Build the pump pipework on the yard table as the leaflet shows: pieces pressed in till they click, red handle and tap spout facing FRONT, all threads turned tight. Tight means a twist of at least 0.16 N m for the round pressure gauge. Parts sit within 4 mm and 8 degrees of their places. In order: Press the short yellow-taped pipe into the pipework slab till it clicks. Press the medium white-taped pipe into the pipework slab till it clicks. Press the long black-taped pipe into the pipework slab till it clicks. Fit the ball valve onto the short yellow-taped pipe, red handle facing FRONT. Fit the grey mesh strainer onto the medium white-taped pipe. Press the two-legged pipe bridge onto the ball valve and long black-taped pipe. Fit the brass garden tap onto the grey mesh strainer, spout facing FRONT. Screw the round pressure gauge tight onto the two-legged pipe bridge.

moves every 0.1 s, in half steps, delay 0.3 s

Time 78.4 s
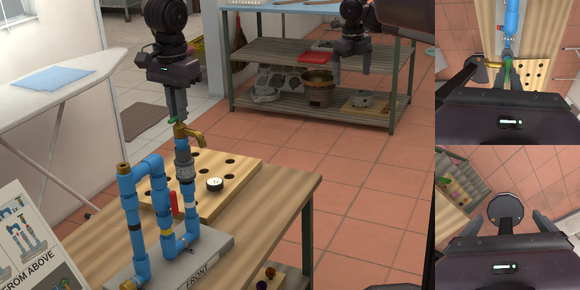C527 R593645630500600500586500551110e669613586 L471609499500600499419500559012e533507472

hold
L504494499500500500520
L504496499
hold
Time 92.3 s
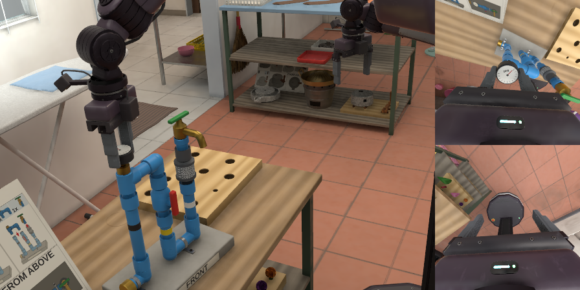C527 R593644630500600500586500551110e669612586 L446613465500600499537501593046e513504495

L502504501500602500500
L502504501500604500500
L504504501500604500500
L504502499500604500500
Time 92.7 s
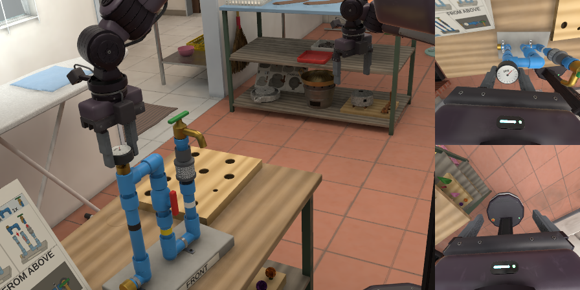C527 R593644630500600500586500551110e669612586 L446613465500600500580501560046e511504499

L504502499501606498500
L504504499501600498513
L506502500500566500500
L506502500500532500500
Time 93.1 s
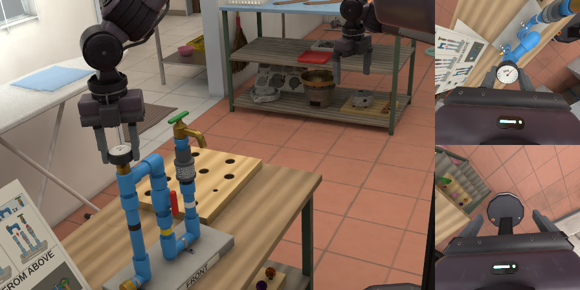C527 R593644630500600500586500551110e669612586 L446613465499600500599501486046e508505504

L504502499501516498500
L502500499500512500500
L504498501500512500500
L504496501500512500500
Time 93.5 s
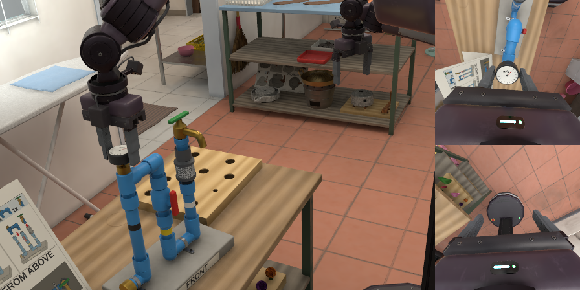C527 R593644630500600500586500551110e669612586 L446613465500600500584500446059e506507505

L504496499500508500500
hold
hold
hold
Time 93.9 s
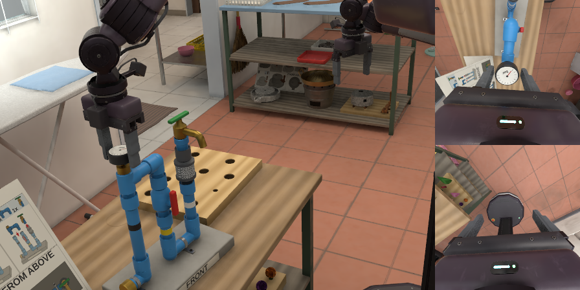C527 R593644630500600500586500551110e669612586 L446613465500600500579500439059e506507506

L502498501500472500500
L502498501500442500500
L504498501499420502500
L504498499500406500500
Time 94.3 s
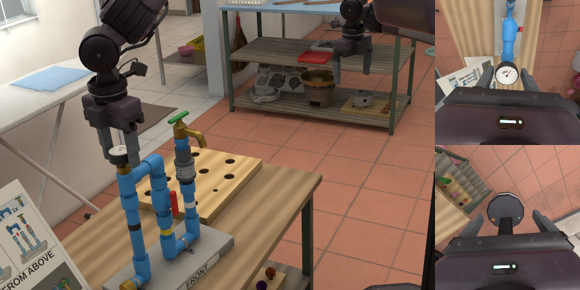C527 R593644630500600500586500551110e669612586 L446613465500600500584500446059e506507505

L504498499500400500500
L504498499500398500500
L502498501500398500500
L502498501500398500500
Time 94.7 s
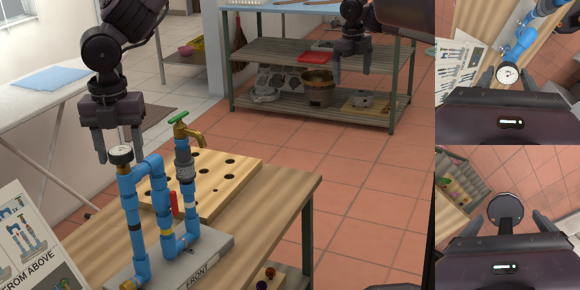C527 R593644630500600500586500551110e669612586 L446613465500600500599500511059e509505502

L504498499500398500500
L504498499500400500500
L504498499500400500500
L502498499498400499500
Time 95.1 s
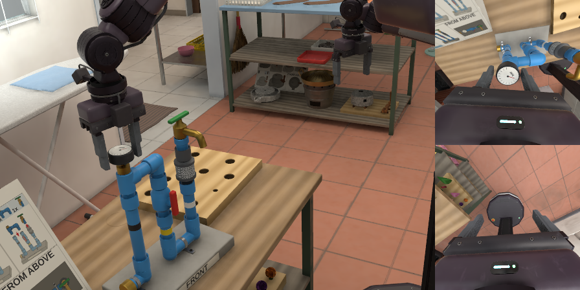C527 R593644630500600500586500551110e669612586 L446613465500600500563500578059e512504497

L502498499498398499500e507520473
L504498501500398500500
L504498501500400500500
L502496499500400500500
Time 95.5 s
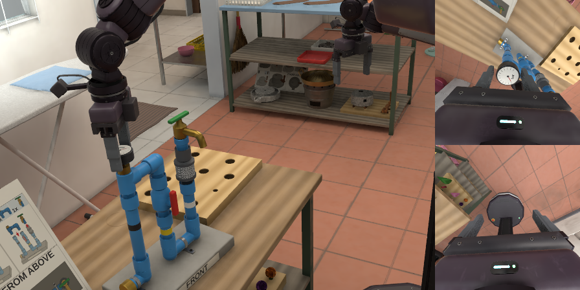C527 R593645630500600500586500551110e669612586 L446613465500600500490500600059e514506491

L504498501500400500500
L504500499500398500500
L504498499500398500500
L504498499500400500500
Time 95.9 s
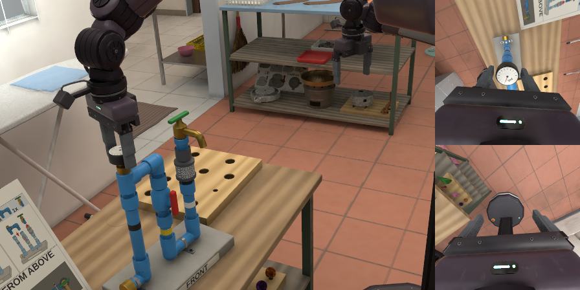C527 R593644630500600500586500551110e669613586 L446613465500600500424500565059e516510486

L504498499500400500500
L504498501501398498500
L502496499500398500500
L502498501500402500500
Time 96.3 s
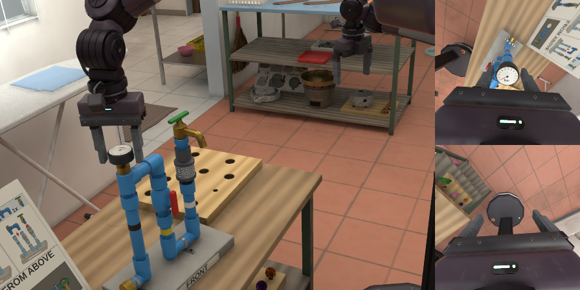C527 R593644630500600500586500551110e669613586 L446613465499600500400499493059e517514482

L504498499500412500500
L504498499500424500460
L504498499500448500460
L504498499500470500460
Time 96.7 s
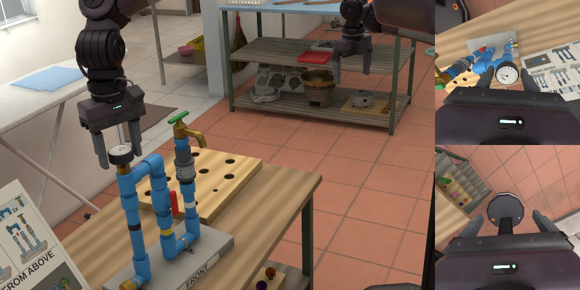C527 R593644630500600500586500551110e669613586 L446613465499600500431500428059e517519480

L504498499500486500500
L504498501500496500460
L504498501500500500490
L504498499500502500490
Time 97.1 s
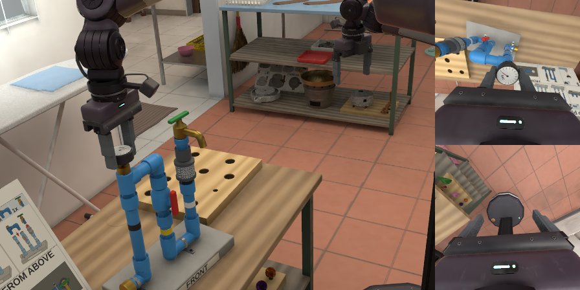C527 R593644630500600500586500551110e669613586 L446613465500600500454500411046e518521479

L504498499500502500490
L504498499500500500500
hold
hold
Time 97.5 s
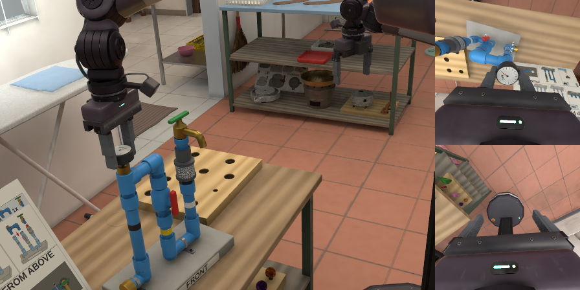C527 R593644630500600500586500551110e669613586 L446613465500600500454500411046e518521479

hold
L504498499500528500500
L504498499500560500500
L504498499500584500500
L504498499500598500500
L504498499500602500500
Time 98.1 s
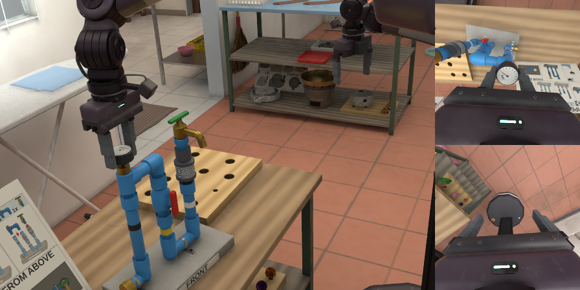C527 R593644630500600500586500551110e669613586 L446613465500600500435500424046e517519480

L504498499500604500500
L504498499500604500500
L504498499500604500500
L504498499500604500500
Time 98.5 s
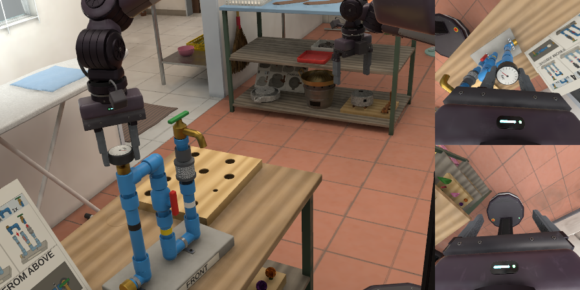C527 R593644630500600500586500551110e669613586 L446613465500600500401500490046e517515482

L504498499500604500500
L504498499500604500500
L504498499500604500500
L502498499500604500500
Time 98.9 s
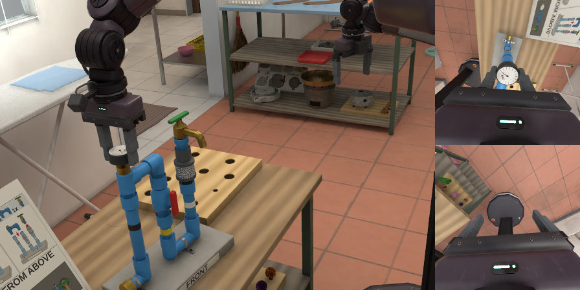C527 R593644630500600500586500551110e669613586 L446613465500600500423500564046e516510486

L504498499500604500500
L504498499499604502500
L502498499499604502500
L502498499500604500500
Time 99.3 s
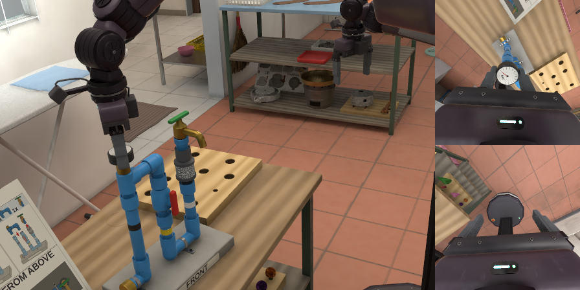C527 R593644630500600500586500551110e669613586 L446613465500600500492500600046e514506491

L502498499500604500500
L504498499500604500500
L504498499500604500500
L502498499500604500500
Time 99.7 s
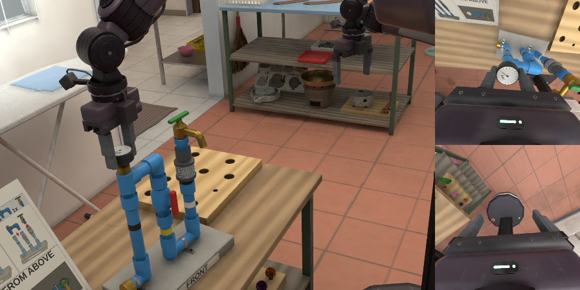C527 R593644630500600500586500551110e669613586 L446613465500600500566500575046e512504496

L502498499500604500500
L504498499500604500500
L505496497500604500500
L503496497500604500500
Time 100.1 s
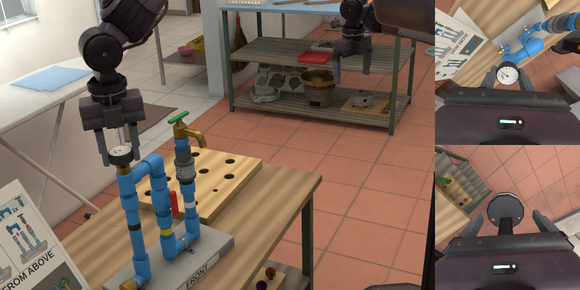C527 R593644630500600500586500551110e669613586 L446613465500600500600500505046e509505502

L502496499500598500513
L504496499500576500500
L504496499500548500500
L504496499500522500500
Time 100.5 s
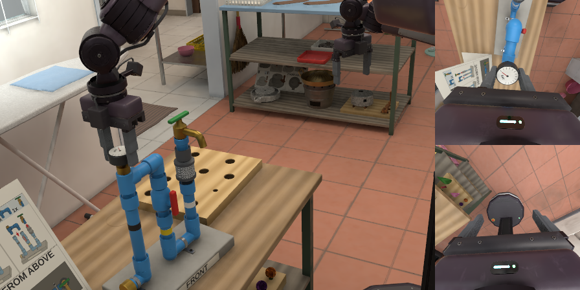C527 R593644630500600500586500551110e669613586 L446614465500600500574500433046e506507506

L504498499500506500500
hold
hold
hold
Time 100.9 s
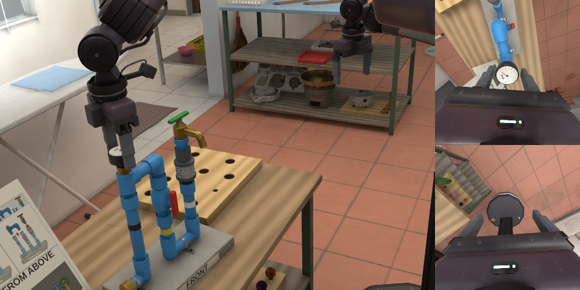C527 R593644630500600500586500551110e669613586 L446613465500600500557500418059e505508508

hold
L504498499500470500500
L504496499500438500500
L504496501501414502500
L502498501499400502500
L502498499500394500500
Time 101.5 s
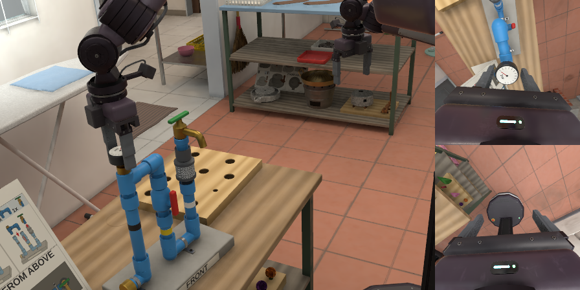C527 R593645630500600500586500551110e669613586 L446614465500600500570500428059e506507506

L504498499500392500500
L504498501500392500500
L502498501500392500500
L504498499500392500500
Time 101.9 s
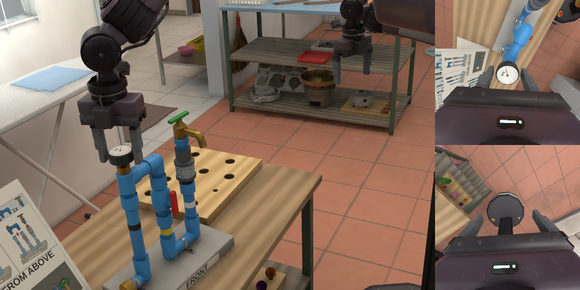C527 R593644630500600500586500551110e669613586 L446613465500600500600500496059e509505502

L504498499500392500500e513506468
L504498499500392500500
L502498499500392500500
L502498499498392499500
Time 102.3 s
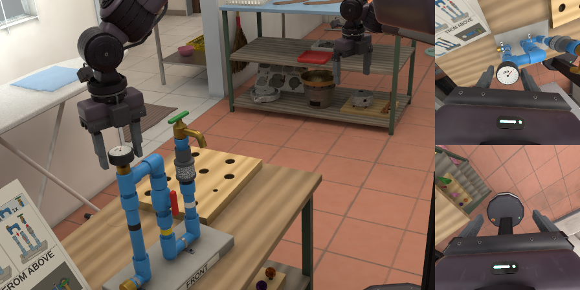C527 R593644630500600500586500551110e669612586 L446613465500600500570500571059e512504496

L502498501498394499500
L504498501500392500500
L504498499500392500500
L505498497500392500500
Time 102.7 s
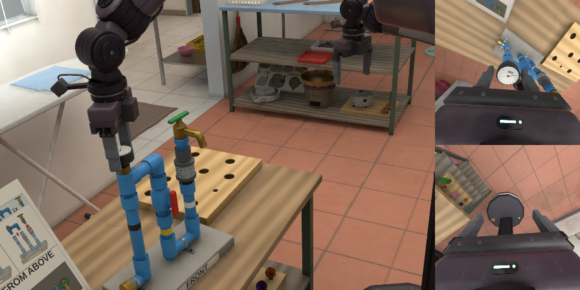C527 R593644630500600500586500551110e669612586 L446613465500600500495500600059e514506491

L504498501500392500500
L502498501498394499500
L502498501498394499500
L504498499500392500500
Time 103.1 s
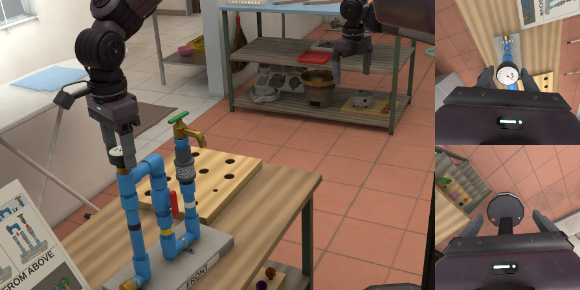C527 R593644630500600500586500551110e669612586 L446613465500600501423500564059e516510485

L504498499500394500500
L504496499500404500500
L504498499500420500460
L504498499500446500460
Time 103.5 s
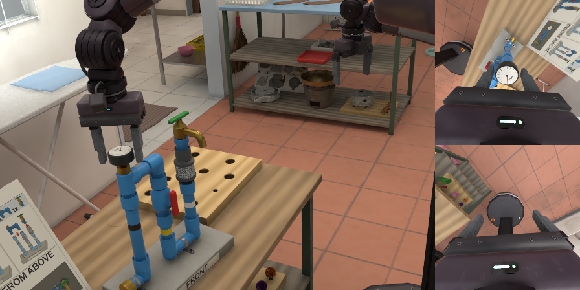C527 R593645630500600500586500551110e669612586 L446613465500600500401500487059e517515482

L504498501500468500460
hold
L504498499500496500500
L504498499500500500460
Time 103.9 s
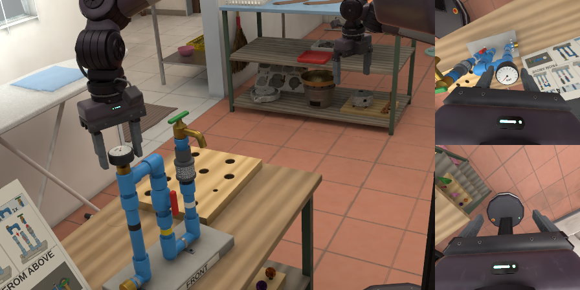C527 R593644630500600500586500551110e669612586 L446613465500600500421500439059e517518480

L504498499500500500490
L504498499500500500490
L504498499500500500490
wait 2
L504498499500528500500
L504498499500560500500
L504498499500582500500
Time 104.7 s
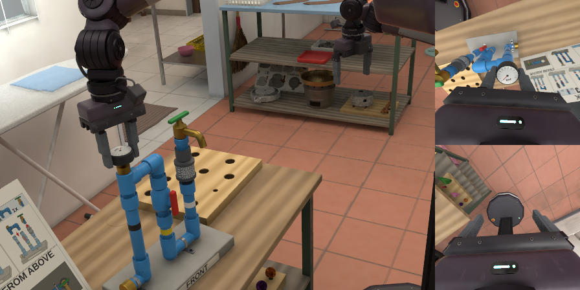C527 R593644630500600500586500551110e669612586 L446613465500600500423500436046e517518480

L504498499499594502500
L504498499499600502500
L502498499500602500500
L502498499500602500500
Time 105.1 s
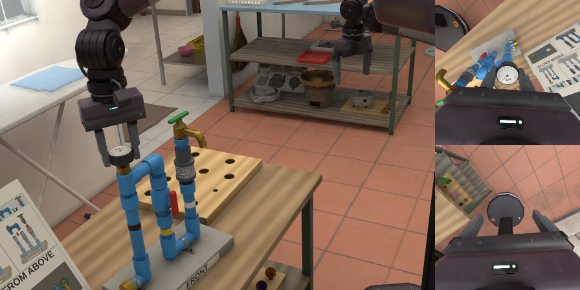C527 R593645630500600500586500551110e669612586 L446613465500600500402500479046e517515482

L502498499499602502500
L502498499499602502500
L503498497500604500500
L502498499500602500500
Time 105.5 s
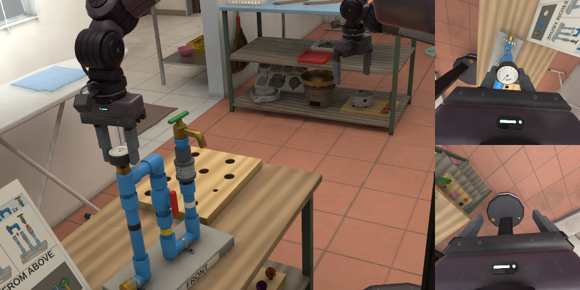C527 R593644630500600500586500551110e669612586 L446613465500600500415500553046e516510486

L502498499499602502500
L502498499502602501500
L502498499502602501500
L502498499499602502500
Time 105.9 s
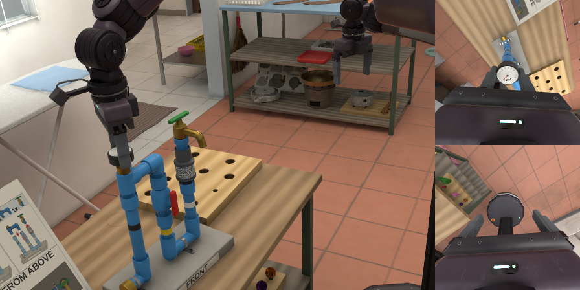C527 R593644630500600500586500551110e669612586 L446613465500600500478500598046e514506491

L502498499500602500500
L502496499500602500500
L504496499502602501500
L504496499502602501500
